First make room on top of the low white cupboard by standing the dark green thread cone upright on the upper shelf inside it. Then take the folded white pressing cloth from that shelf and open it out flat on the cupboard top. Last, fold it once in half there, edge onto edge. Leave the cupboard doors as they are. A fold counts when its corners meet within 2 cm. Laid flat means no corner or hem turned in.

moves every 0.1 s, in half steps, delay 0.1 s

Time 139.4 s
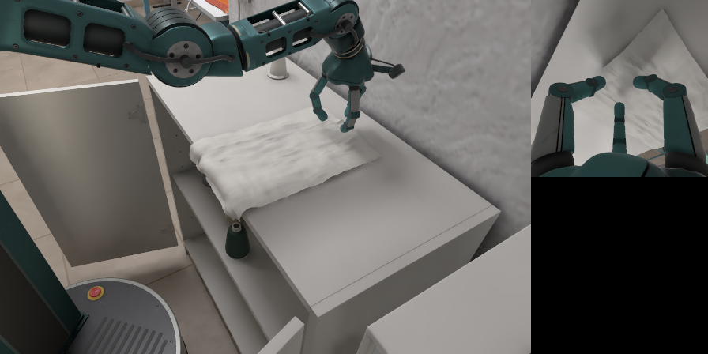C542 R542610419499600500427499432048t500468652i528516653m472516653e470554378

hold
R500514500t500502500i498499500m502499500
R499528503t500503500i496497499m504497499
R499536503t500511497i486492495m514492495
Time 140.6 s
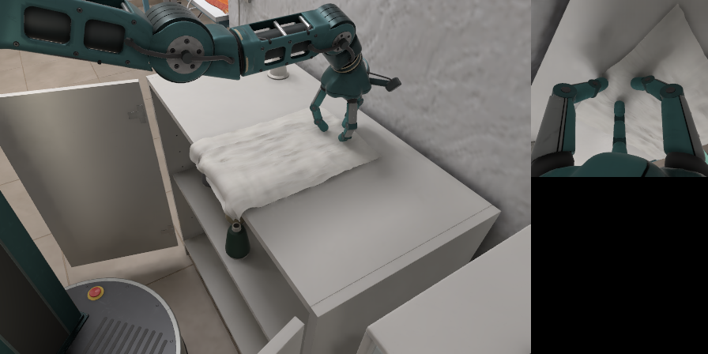C542 R542617419500600500427500432037t500474652i523513652m476514652e470554378

Rt500505500i496498500m504498500
Rt500504500i496498500m504498500
Rt500504500i496498500m504498500
Rt500504500i496498500m504498500
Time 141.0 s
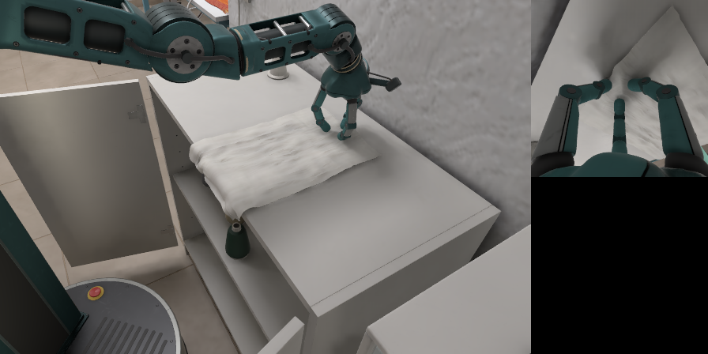C542 R542617419500600500427500432028t500479652i520511652m480511652e470554378

Rt500504500i496498500m504498500
Rt500504500i496498500m504498500
Rt500504500i496498500m504497500
Rt500504500i496498500m504497500
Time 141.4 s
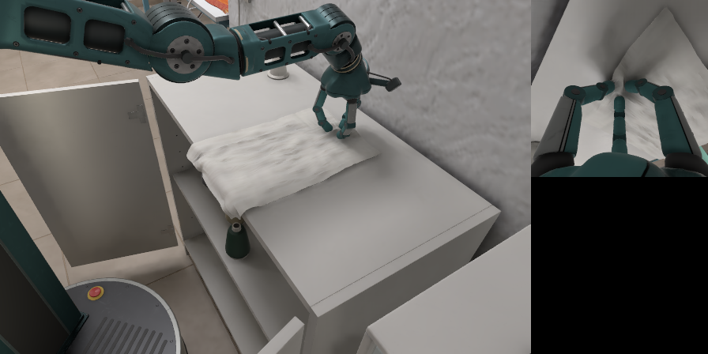C542 R542617419500600500427500432018t500483652i515509652m484509653e470554378

Rt500504500i496498500m504497500
Rt500504500i495497500m505497500
R500502500t500505500i495497500m505497500
Rt500505500i495497500m505497500
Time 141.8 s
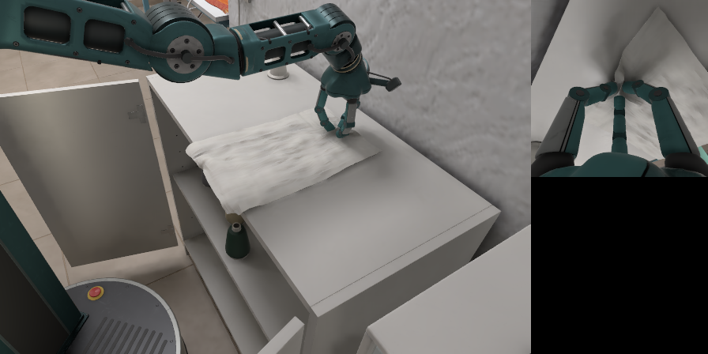C542 R542617419500600500427500432009t500488652i512507653m489507653e470554378

Rt500505500i495497499m505497499
Rt500505500i494497499m506497499
Rt500506500i498499499m506496499
Rt500501499
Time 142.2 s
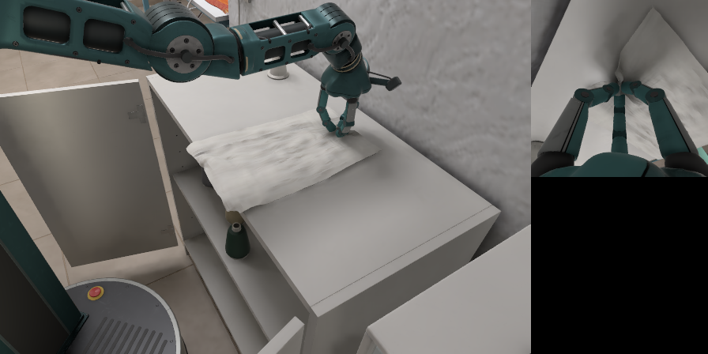C542 R542617419500600500427500432004t500491654i510506654m491505654e470554378

Rt500505498i494496497m506497497
Rt500508496i489493495m510494495
Rm509495495
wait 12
R494490496
R491474493
